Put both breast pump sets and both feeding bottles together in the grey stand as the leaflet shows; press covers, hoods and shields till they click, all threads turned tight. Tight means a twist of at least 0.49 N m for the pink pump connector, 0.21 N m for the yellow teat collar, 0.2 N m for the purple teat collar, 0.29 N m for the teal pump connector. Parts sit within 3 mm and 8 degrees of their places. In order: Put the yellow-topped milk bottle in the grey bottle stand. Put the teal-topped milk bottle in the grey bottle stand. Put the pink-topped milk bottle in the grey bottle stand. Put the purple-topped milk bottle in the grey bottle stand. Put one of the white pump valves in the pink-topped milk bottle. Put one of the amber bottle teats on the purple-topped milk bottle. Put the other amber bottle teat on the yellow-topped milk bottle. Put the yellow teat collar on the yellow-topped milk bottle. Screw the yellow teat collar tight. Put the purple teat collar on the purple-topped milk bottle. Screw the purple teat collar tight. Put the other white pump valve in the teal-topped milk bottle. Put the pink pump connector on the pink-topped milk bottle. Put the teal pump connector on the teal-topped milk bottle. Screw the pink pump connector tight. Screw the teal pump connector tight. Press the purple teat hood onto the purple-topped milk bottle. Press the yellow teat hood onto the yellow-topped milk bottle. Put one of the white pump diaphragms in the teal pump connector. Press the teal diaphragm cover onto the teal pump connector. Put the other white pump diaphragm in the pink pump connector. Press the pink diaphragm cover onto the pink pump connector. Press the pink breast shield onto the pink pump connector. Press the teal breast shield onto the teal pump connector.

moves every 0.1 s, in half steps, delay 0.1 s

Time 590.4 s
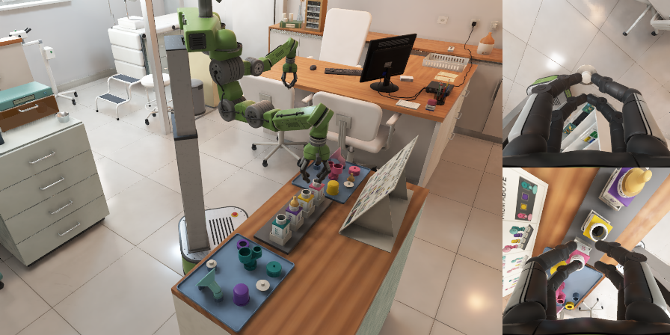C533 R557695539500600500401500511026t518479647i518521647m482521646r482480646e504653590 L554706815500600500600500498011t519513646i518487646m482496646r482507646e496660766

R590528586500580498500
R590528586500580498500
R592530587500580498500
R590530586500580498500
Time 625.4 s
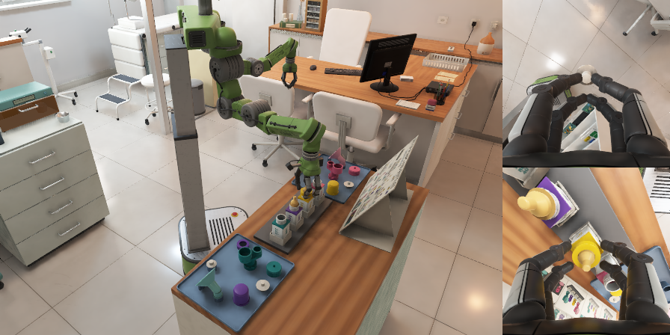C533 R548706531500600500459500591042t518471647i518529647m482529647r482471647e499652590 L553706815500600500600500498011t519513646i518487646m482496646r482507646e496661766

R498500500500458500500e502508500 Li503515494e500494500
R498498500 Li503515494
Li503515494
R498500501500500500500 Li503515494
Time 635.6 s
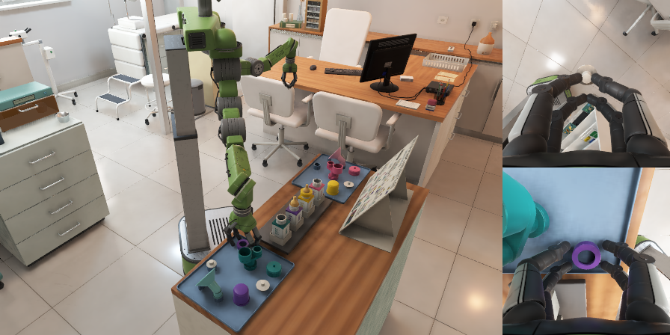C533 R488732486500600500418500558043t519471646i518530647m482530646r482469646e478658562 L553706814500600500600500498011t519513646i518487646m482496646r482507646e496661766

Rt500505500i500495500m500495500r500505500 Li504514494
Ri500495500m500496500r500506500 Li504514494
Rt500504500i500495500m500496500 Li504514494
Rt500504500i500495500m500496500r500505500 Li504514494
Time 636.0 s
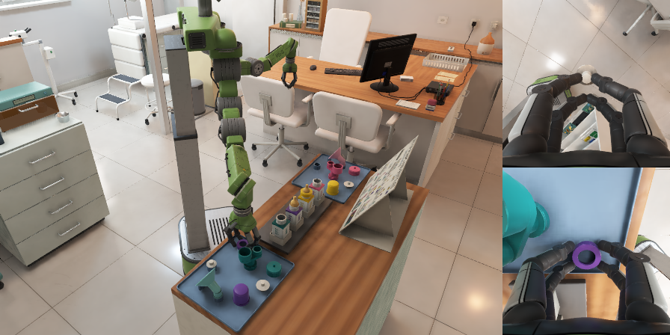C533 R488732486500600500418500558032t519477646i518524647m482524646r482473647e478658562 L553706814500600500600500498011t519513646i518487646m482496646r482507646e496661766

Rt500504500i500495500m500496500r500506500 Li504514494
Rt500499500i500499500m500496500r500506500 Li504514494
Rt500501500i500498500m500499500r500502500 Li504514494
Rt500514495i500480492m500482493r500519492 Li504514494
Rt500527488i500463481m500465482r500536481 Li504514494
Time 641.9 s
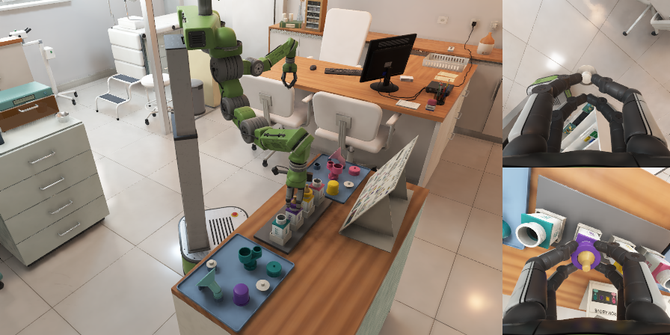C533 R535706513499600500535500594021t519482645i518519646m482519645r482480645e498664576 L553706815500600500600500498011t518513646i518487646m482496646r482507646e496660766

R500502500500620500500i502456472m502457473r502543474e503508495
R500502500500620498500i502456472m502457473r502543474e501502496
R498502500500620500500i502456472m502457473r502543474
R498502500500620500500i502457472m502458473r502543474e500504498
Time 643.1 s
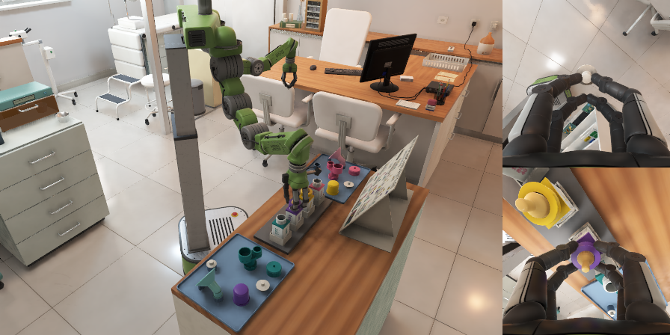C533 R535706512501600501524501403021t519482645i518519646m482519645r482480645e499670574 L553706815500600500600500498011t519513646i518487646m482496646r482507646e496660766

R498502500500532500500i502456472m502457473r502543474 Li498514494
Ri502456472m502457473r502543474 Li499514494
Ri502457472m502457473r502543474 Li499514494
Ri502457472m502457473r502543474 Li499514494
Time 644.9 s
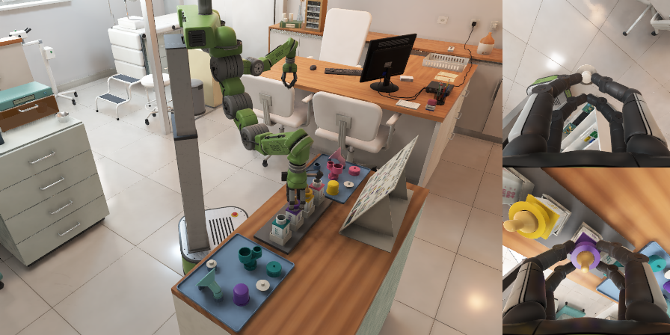C533 R535706512501600501504501400033t519475646i518524646m482524646r482475646e499671574 L553706815500600500600500498011t519513646i518487646m482496646r482507646e496660766

Rt499497501i500503501m500503501r500497501
R498496501500494500500
R497496503500478500500i500499500r500501500
R497496503500454500500t500501500
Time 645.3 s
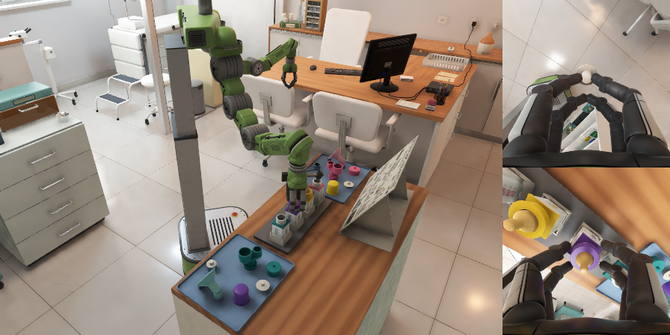C533 R535706512501600501508501400043t518470647i518530647m482529647r482470647e499671574 L553706814500600500600500498011t519513646i518487646m482496646r482507646e496660766

R498496501500422500500
R498494501500398498500
R497496503500388498500
R498496501500386500500
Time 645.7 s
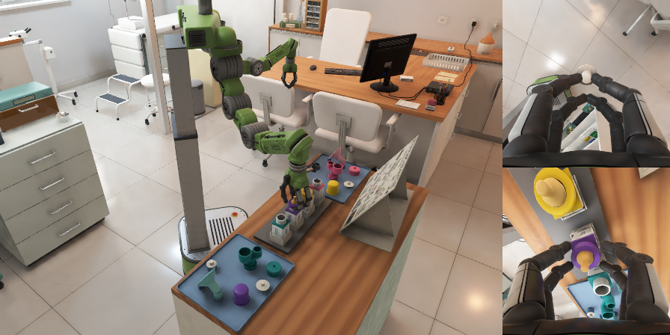C533 R535706512501600501564501423042t518471647i518529646m482529647r482470647e499669574 L553706815500600500600500498011t519513646i518487646m482496646r482507646e496660766

R498496501500386502500
R498496501500386500500
R497498503500386500500
R498498501500386500500
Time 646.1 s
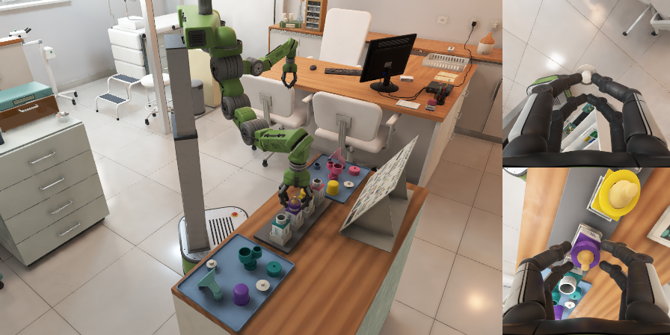C533 R535705512500600501600500496042t518471647i518529646m482529647r482470647e498666575 L553706815500600500600500498011t519513646i518487646m482496646r482507646e496660766

R500498502502384500500
R500496502500386500500
R498498501500386500500
R496500501500386500500
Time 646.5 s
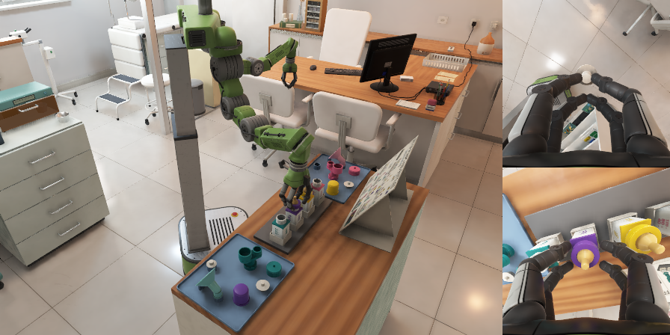C533 R535705513499600500569500573042t518471647i518529646m482529647r482470647e498662576 L553706815500600500600500498011t519513646i518487646m482496646r482507646e496660766

R498498501500386500500
R498500501500386500500
R498500501500388500500
R498500501500400500500
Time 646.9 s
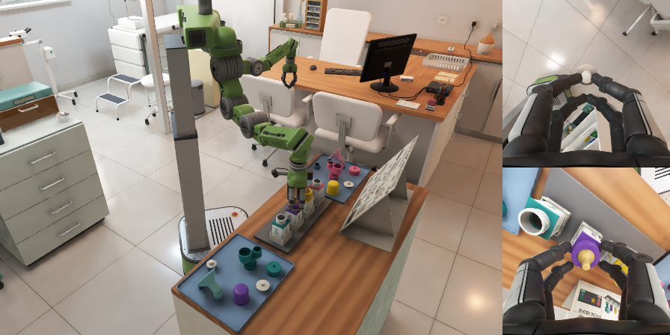C533 R535706513499600500491500600042t518471647i518529646m482529647r482470647e498659577 L553706815500600500600500498011t519513646i518487646m482496646r482507646e496660766

R498500501500424500500
R498500500500454500500
R496498499500480500500
hold
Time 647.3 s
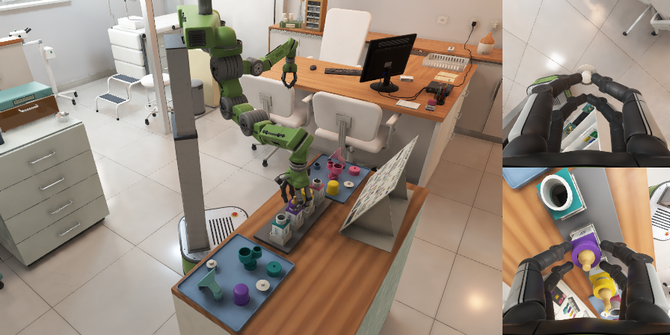C533 R535706513499600499446500584042t518471647i518529646m482529647r482470647e497657578 L553706815500600500600500498011t519513646i518487646m482496646r482507646e496660766

R498498501
hold
Rt500505500i500496500m500496500r500505500
Ri500495500m500495500
Rt500505500m500495500r500505500
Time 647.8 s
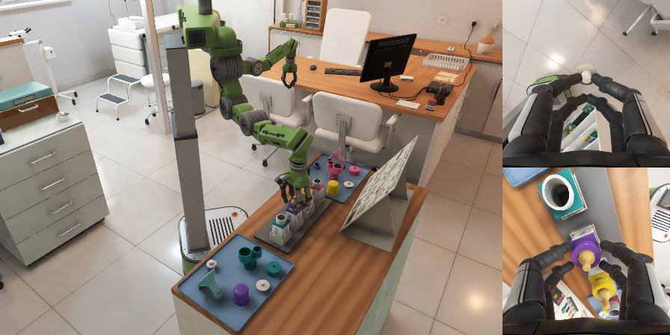C533 R535706513499600499445500584038t518473647i518527646m482528647r482472647e497657578 L553706815500600500600500498011t519513646i518487646m482496646r482507646e496660766

Rt500505500i500495500m500495500r500505500
Rt500505500i500495500m500495500r500505500
Rt500500499i500499500m500495500r500505500
Rt500499500i500501500m500499500r500505500
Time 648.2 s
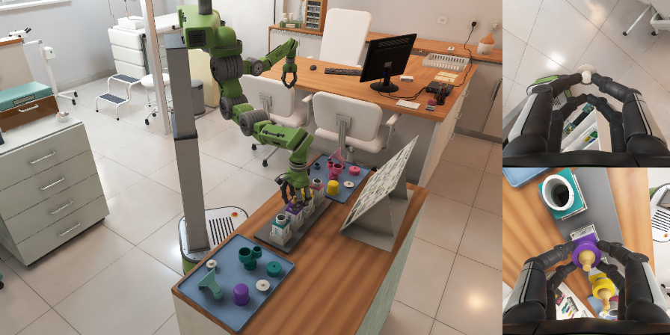C533 R535706513499600499445500584030t518477647i518523647m482522647r482478647e497657578 L553706815500600500600500498011t519513646i518487646m482496646r482507646e496660766

Rt500506498i500494498m500494498r500506498
Rt500518494i500476491m500478491r500522491
Rt500526489i500465484m500466483r500533483
R498498501498506500500t500525489i500465483m500465483r500534483
R498498501498524500500r500533483
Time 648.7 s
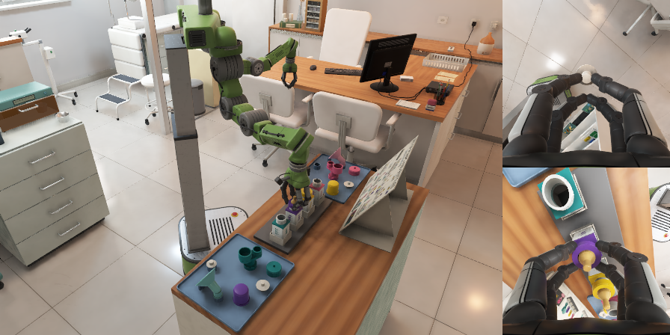C533 R535706513499600499445500584025t519480646i518521646m482520646r482481646e497657578 L553706815500600500600500498011t519513646i518487646m482496646r482507646e496660766

R498498501500548500500m500468484
R498498501500580500500
R498498500500602500500
R498500500500612500500t499526488i500462480m500464481r500536480
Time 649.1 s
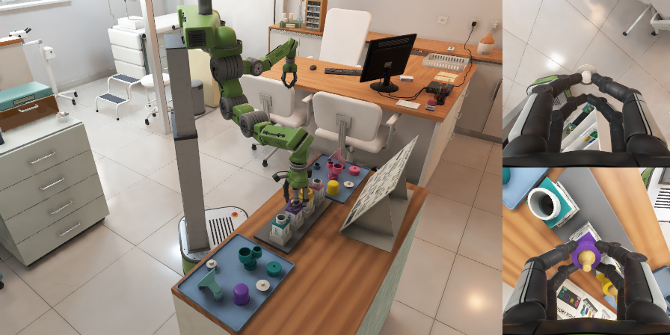C533 R535706513499600499478500597024t519481646i518521646m482519645r482482646e498659578 L553706815500600500600500498011t519513646i518487646m482496646r482507646e496660766

R498500501499616498500t499529485i500459476m500460477r500540476
R498498501498618500500t499532482i500455472m500457473r500544472
R498498501500618500500
R498498501500616498500t498531483
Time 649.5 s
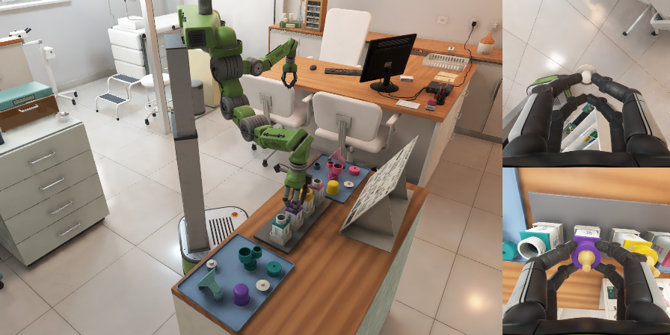C533 R535706513499600500558501581023t520481646i518520646m482518645r482482646e498663577 L553706814500600500600500498011t519513646i518487646m482496646r482507646e496660766

R498498501500618498500
R498498501500618500500
R498498501500616500500e503506495
R498498501500616500500e500502500
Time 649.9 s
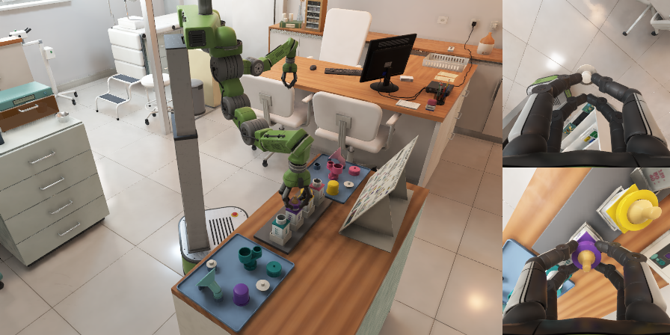C533 R535706512499600501600501508023t520482645i518520646m482519645r482482645e498666575 L553706814500600500600500498011t519513646i518487646m482496646r482507646e496660766

R498498501500618500500i501456472m501457473r501543473
R498498501500618500500e500504500
R498498501499616498500e500502500
R498500501499614498500e500502502
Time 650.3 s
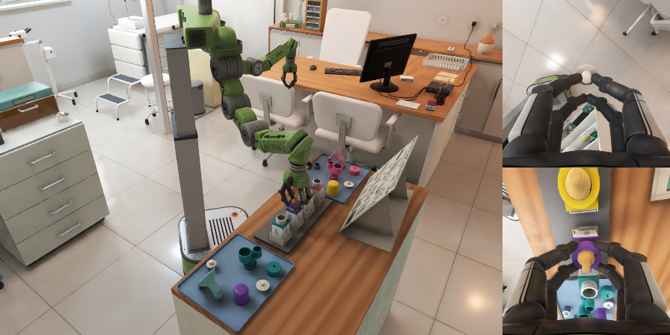C533 R535706512500600501571501430023t520482645i518520646m482519645r482482645e498667575 L553706814500600500600500498011t519513646i518487646m482496646r482507646e496660766

R498500501500602500500
R500498502500576500500
R500498502500548498500
R498498501500522498500t498530484i501457474m501459475r501541474
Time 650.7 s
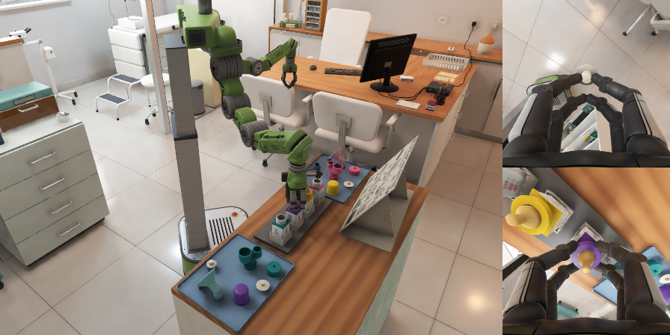C533 R535706512501600501507501400023t520482645i518520646m482519645r482482645e498668575 L553706815500600500600500498011t519513646i518487646m482496646r482507646e496660766

Rt498524489i501464482m501466483r501534482
Rt498522490i501467484m501469485r501532484
Ri501466483m501468484r501532484
Ri501466483m501468484r501532484
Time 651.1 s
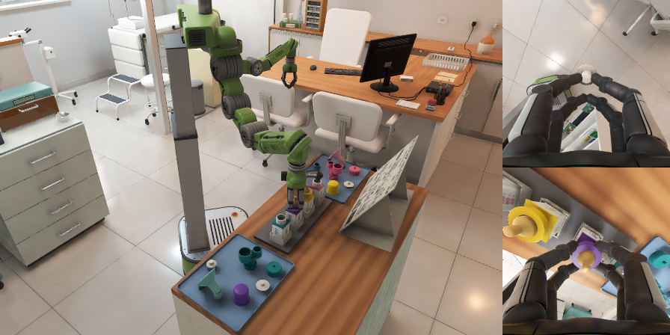C533 R535706512501600501497501400023t519481645i518520646m482519646r482482646e498668575 L553706814500600500600500498011t519513646i518487646m482496646r482507646e496660766

Rt499519492i501470486m501472487r501528487
Rt499508497i501487496m501488496r501512496
R498498501500500500500t500499500i500500501m500500501r500501500
Ri500501500m500501500r500499500
Rt500499500i500501500m500501500r500499500
Rt500499499i500501499m500501499r500499499
Rt500496500i500504500m500504500r500496500
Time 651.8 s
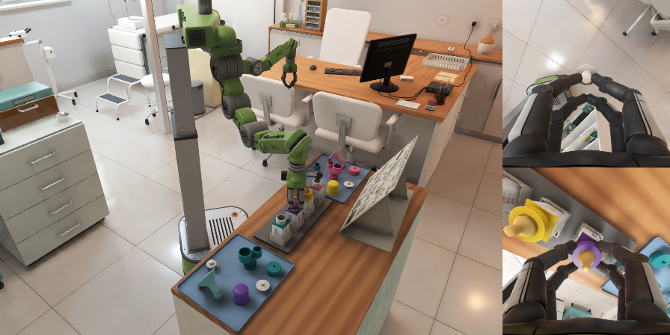C533 R535706513501600501497501400029t519478646i518523646m482522646r482479646e498668575 L553706815500600500600500498011t519513646i518487646m482496646r482507646e496660766

Rt499493500i500507500m500508500r500491500
Rt499492500i500508500m500509500r500490500
Rt499496500i500504500m500506500r500494500
Ri500501500m500501500r500498500
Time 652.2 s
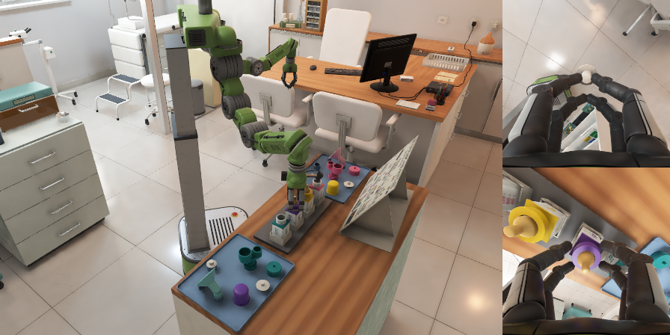C533 R535707513501600501497501400043t519471646i518530646m482529646r482471646e498668575 L553706815500600500600500498011t519513646i518487646m482496646r482507646e496660766

R498496501500486500500t500501501
R498494501500466500500
R498496501500438500500i500499500
R498498501500410500500
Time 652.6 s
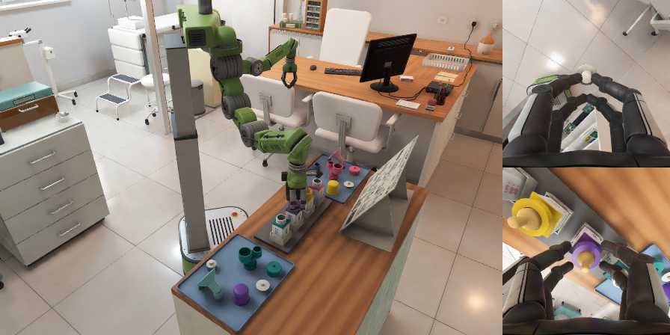C533 R535706513501600501514501401043t519471647i518530646m482529646r482471646e498668575 L553706815500600500600500498011t519513646i518487646m482496646r482507646e496660766

R498498500500394500500
R498496500500388500500
R498498501500388500500
R498498501500388500500
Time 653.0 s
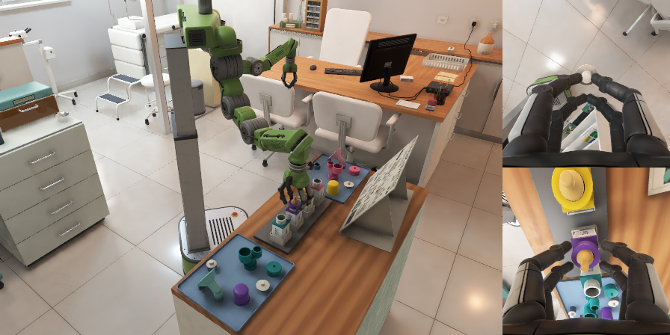C533 R535706512500600501580501440042t519471647i518529646m482529646r482471646e498665576 L553706815500600500600500498011t519513646i518487646m482496646r482507646e496660766

R498496501500388500500
R498498501500388500500
R498500501500388500500
R498498501500386500500
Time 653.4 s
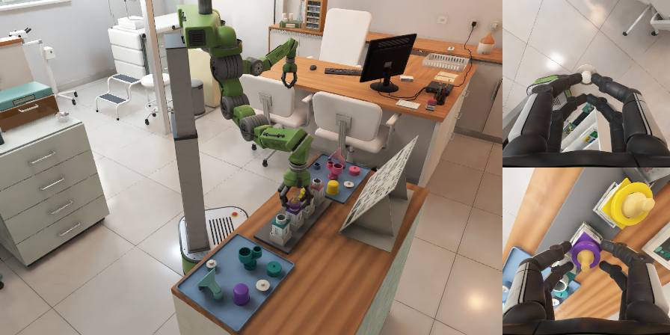C533 R535706512499600501598500518042t519471647i518529646m482529646r482471646e498662576 L553706815500600500600500498011t519513646i518487646m482496646r482507646e496660766

R498498501500386500500
R498498501500388500500
R498498501500388500500
R498498501500388502500
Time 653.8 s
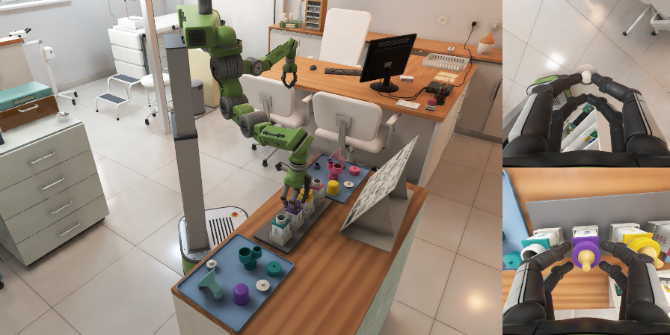C533 R535706513499600500552500585042t519471647i518529646m482529646r482471646e498658577 L553706815500600500600500498011t519513646i518487646m482496646r482507646e496660766

R498498501500390502500
R498500500500392500500
R498500500500414500500
R498500501500442500500
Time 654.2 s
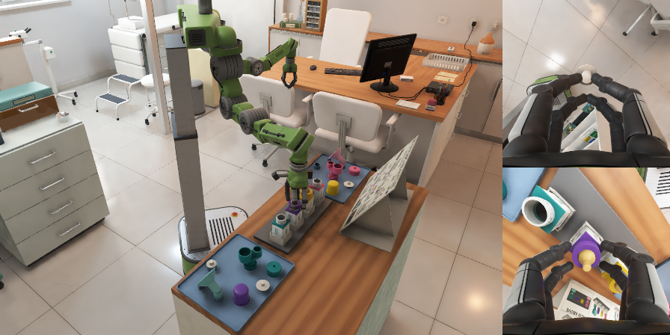C533 R535706513499600499476500597042t519471647i518529646m482529646r482471646e497655578 L553706815500600500600500498011t519513646i518487646m482496646r482507646e496660766

R498500501500468500500
hold
hold
Rt500502500i500499501r500501501
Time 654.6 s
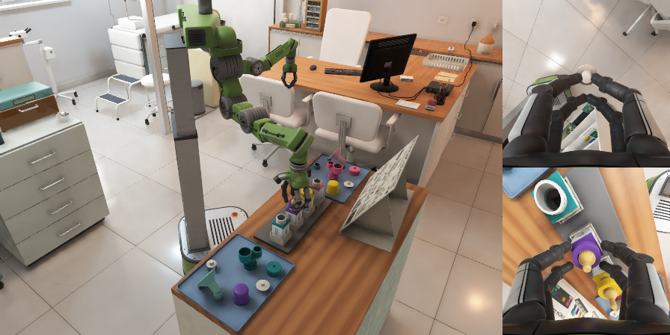C533 R535706512499600499457500590042t519471647i518529646m482529646r482471646e497654579 L553706815500600500600500498011t519513646i518487646m482496646r482507646e496660766

Rt500505500i500496501m500496501r500504501
Rt500505500i500495500
Rt500505500i500494500m500496501r500505500
Rt500505500i500494500m500494500r500506500
Rt500505500i500494500m500494500r500506500
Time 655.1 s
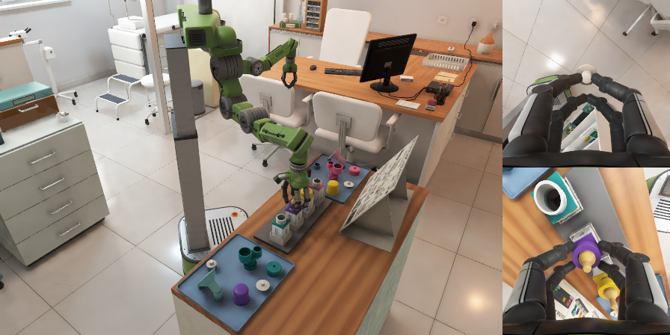C533 R535706512499600499457500590031t519477647i518524647m482525647r482475647e497654579 L553706815500600500600500498011t519513646i518487646m482496646r482507646e496660766

Rt500501500i500497500m500494500r500506500 Lt499490496i501514494
Ri500499499m500499499r500503499 Li501514494
R498498501t500512496i500483494m500483494r500516494 Li501514494
Rt500524490i500467485m500468485r500531485 Li501514494
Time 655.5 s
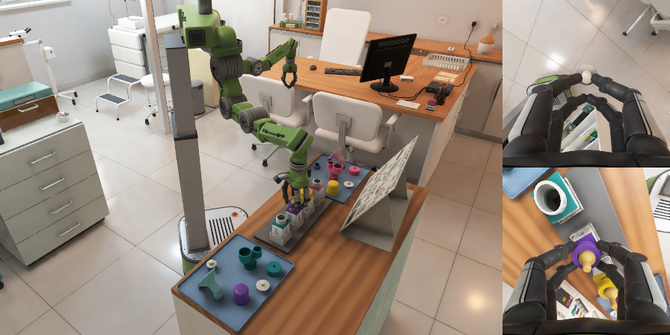C533 R535706513499600499457501590029t519478647i518523647m482523647r482478647e497654579 L553706815500600500600500498011t518513646i518487646m482496646r482507646e496660766

Rt500527488i500463482m500464482r500535482
R498498501500514500500i500465482
R498498501500532500500
R498498501500562498500e502490499 Le502502500
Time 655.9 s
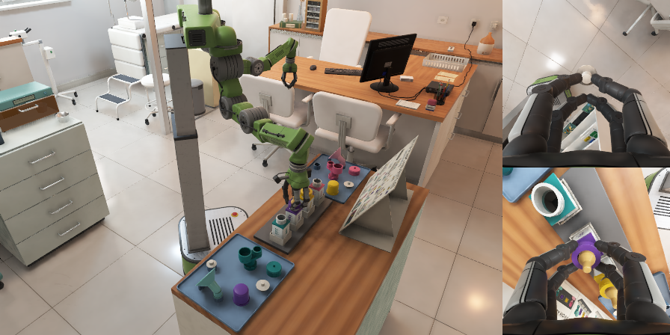C533 R535706513498600499464500593023t520481646i518520646m482520646r482481646e497654579 L553706815500600500600500498011t518513646i518487646m482496646r482507646e496660766

R498498501500590498500
R498498501500604500500t498525488i500464481m500465482r500535482
R500500500500610500500t498528485i500460477m500461478r500539478
R500500500498612500500t498531483i500456473m500457474r500543474
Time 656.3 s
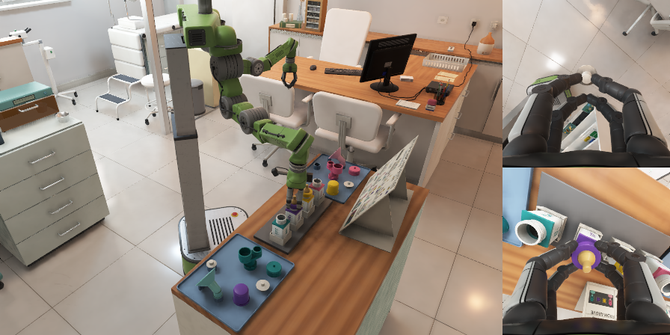C533 R535706513498600500528500596022t519481646i518520646m482520646r482481646e497655578 L553706815500600500600500498011t518513646i518487646m482496646r482507646e496660766

R498498501498614500500t499532482i500455471m500455472r500544472
R498498501500614498500
R498498501500614498500
R498498501500614500500
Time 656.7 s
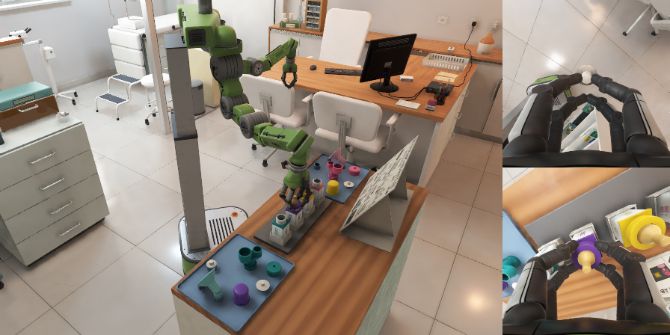C533 R535707513499600501590500543021t520482646i518520646m482519646r482481646e498659577 L554706815500600500600500498011t518513646i518487646m482496646r482507646e496660766

R498498501500612500500
R498498501500612500500
R498498501500612500500
R498498501498612500500
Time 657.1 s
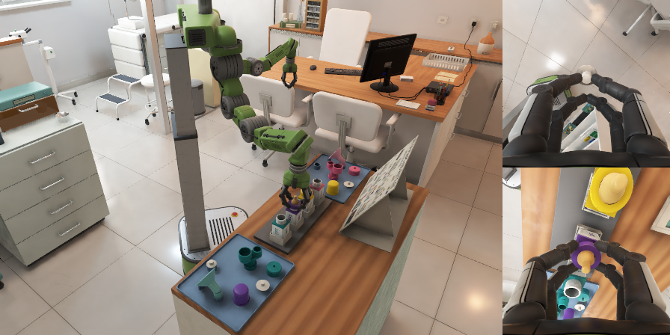C533 R535707512500600501593501463021t520482646i518520646m482519646r482481646e498663576 L553706814500600500600500498011t518513646i518487646m482496646r482507646e496660766

R498498501498608500500
R498498501500586498500
R498498501500558498500
R498498501500542500500t498530484i501456473m501457474r501542474
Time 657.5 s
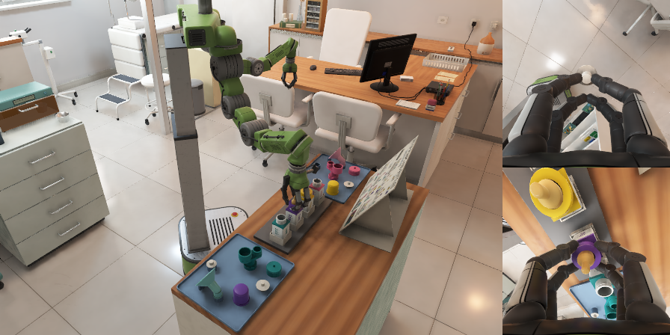C533 R535707512501600501547501412021t520482646i518520646m482519646r482481646e498667576 L553706815500600500600500498011t518513646i518487646m482496646r482507646e496660766

R498498501500538500500t498524488i501463480m501464481r501535481
R498498501500538500500t498522490i501466483m501467484r501532484
R498498501500540500500t498526487i501462479m501463479r501536480
R498498501500540500500t498529485i501458475m501459476r501540476
